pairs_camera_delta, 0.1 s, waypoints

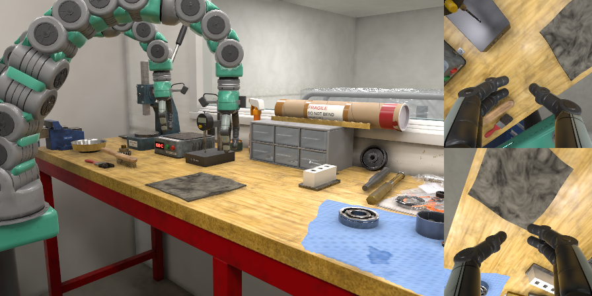R 19 -9 1008, 0 98 18, 21 -18 96, 34, tips 0 -28 146, 12 23 147, -12 23 147. L -188 -72 1232, 5 99 16, 0 16 -99, 33, tips 0 27 146, 12 -23 147, -12 -23 147. Camera 1198, -1 -98 -18

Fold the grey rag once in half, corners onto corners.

R: position x=+16 y=+28 z=+13 rotation rx=+0.1 ry=+9.5 rz=+1.2 grip=-11 thumb thumb_x=+0 thumb_y=+10 thumb_z=-3 index index_x=+0 index_y=-6 index_z=-2 middle middle_x=+0 middle_y=-6 middle_z=-2 | L: position x=+42 y=+24 z=-32 rotation rx=+0.1 ry=+7.6 rz=+0.4 grip=-4 thumb thumb_x=+0 thumb_y=-3 thumb_z=-1 index index_x=+0 index_y=+0 index_z=+0 middle middle_x=+0 middle_y=+0 middle_z=+0
